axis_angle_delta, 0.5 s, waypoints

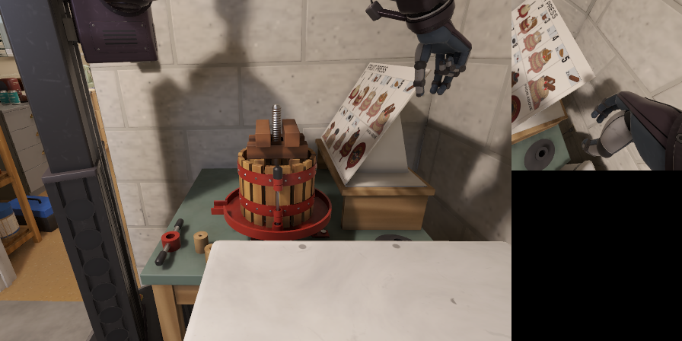R 547 -459 353, 0 0 -100, 100 7 0, 35, tips 12 16 104, 20 64 105, 6 63 105, -8 34 55, -17 32 50. Base. Camera 50 -839 423, 35 86 -38, 92 -38 -3

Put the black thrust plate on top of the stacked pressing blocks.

position: 0.0 0.0 -12.0; gripper: 3.5; thumb: 0.0 0.0 0.0; index: 0.0 0.0 0.0; middle: 0.0 0.0 0.0; little: -0.1 0.0 -0.1
base: 0.0 0.0 0.0
